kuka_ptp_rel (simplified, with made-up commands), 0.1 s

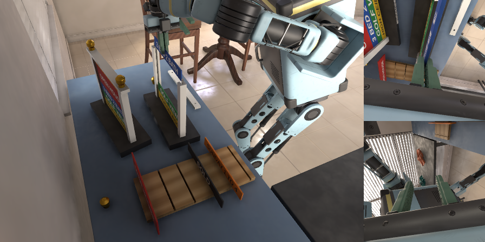R joints 104 41 -76 99 -34 68 -162, 420 -41 345, -42 82 -40, 26 -31 -91, 44. L joints 132 14 -100 76 109 -98 -14, 525 81 317, -4 13 -99, -96 -28 0, 4. Torso joints 457. Base. Camera 564 902 761, -9 -71 -70, -99 12 0

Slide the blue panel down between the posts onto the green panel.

L: PTP_REL {A1 -0.30, A2 0.07, A3 -0.06, A4 0.26, A5 -0.24, A6 0.27, A7 0.17}
L: GRIP(0.0)
